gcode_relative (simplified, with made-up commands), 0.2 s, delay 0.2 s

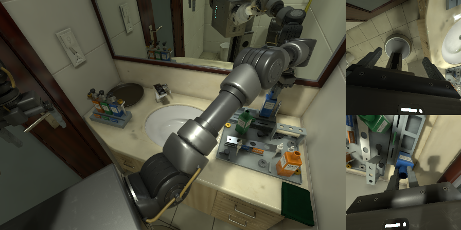R 175 -895 179, 0 0 -100, 90 -44 0, 21. L 387 -22 343, 0 0 -100, 0 -100 0, 110. Base. Camera -101 -212 690, 62 -33 -71, -54 -84 -9

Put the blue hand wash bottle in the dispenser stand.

T1 G91 G1 X0.0 Y0.0 Z0.0 A0.0 B0.0 C0.0 S16.6
